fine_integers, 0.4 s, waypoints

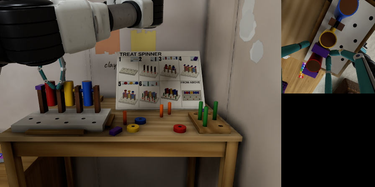R 390 -45 140, -1 2 -100, -100 -5 1, 39, tips 0 -61 200, 7 5 200, -7 5 200. Camera -298 -439 287, 97 9 -24, 9 -100 -1
39019,-4469,14019,-22689,21632,310,3940,0,-6063,19982,749,483,19986,-717,504,19956

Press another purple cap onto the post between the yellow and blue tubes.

38688,-4474,14219,-22689,21639,304,3875,0,-6048,19986,751,418,19985,-709,462,19955
